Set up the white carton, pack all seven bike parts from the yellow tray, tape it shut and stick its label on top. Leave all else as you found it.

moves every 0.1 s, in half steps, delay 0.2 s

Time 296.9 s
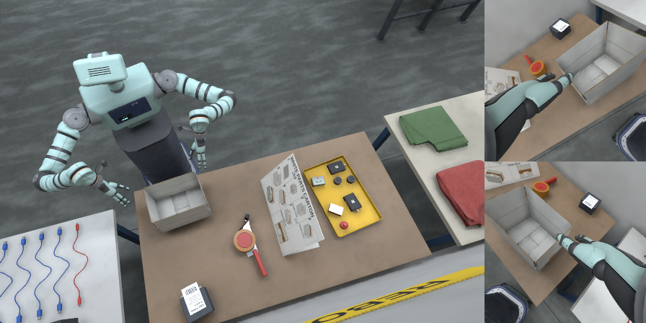C564 R355789361504589546551538423041t558573573i529623578m505631584e278781364 L439787405471592526471465589041t557427573i529378578m505368582e475779469

R487474512476474506500e503488497 L491472524487526478500e505484508
R487474512475474505500 L491472524486526480500e505480515
R486474514475472504500 L491474524488522481500
R486474514475472504500 L494484517493512489500
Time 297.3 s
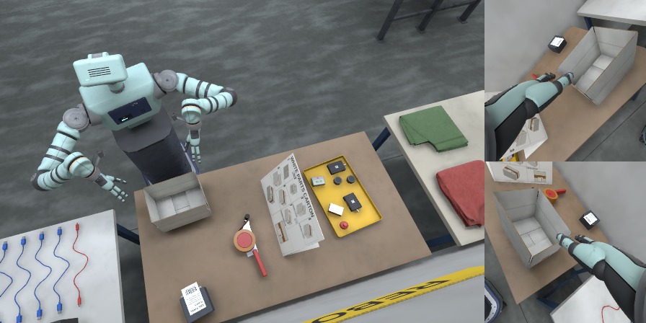C564 R352785362493596528565526428041t558573573i529623578m505631584e278778364 L438782410492598520484479596041t557427573i529378578m505368582e476776472

R487476512477476504500e491476501 L498494506499504497500
R491486507488486504500
R497494503
R499496502500500500500
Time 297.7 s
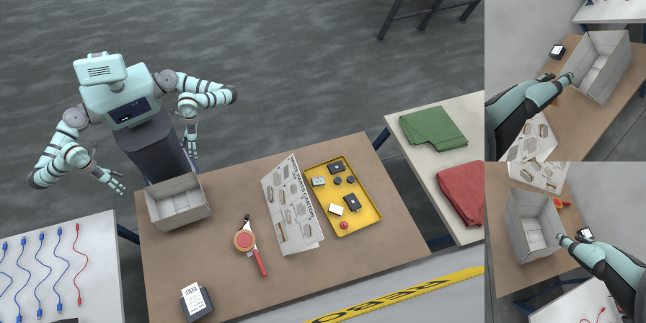C564 R350781364487599511576517437041t558573573i529623578m505631584e276774364 L437780412498598517489483598041t557427573i529378578m505368582e476775473

hold
L497496503
hold
Lt502502501i499501502
Lt505518511i496508510m500505506
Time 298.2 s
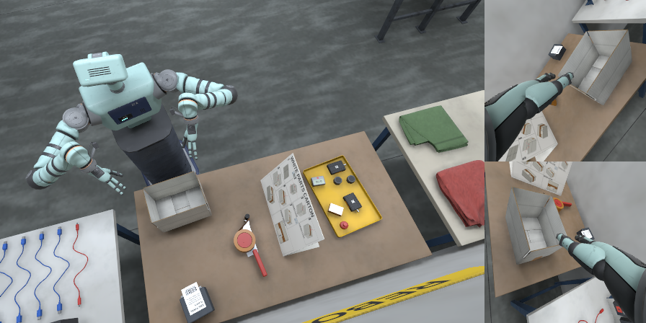C564 R350780364487599511576517437041t558573573i529623578m505631584e276774364 L437780412498598517488483598041t557427573i529378578m505368582e476774473

Lt496546526i493517517m499517515
R499498502 Lt469569530i491525521m499530520
Lt457565519i492524516m499531516
Li495518510m499526509
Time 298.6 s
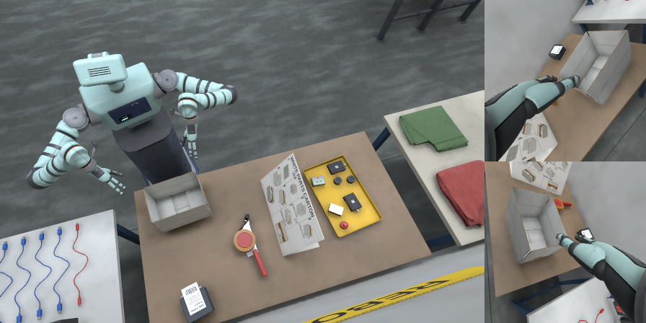C564 R350780364487598511576517437041t558573573i529623578m505631584e276774364 L437780412498598517488482598058t560454591i524389591m504379593e476774473

Lt480523498
Lt491510498
Lt495505499m500502500
Rt501499501i499499502m500501499 Lt495501499
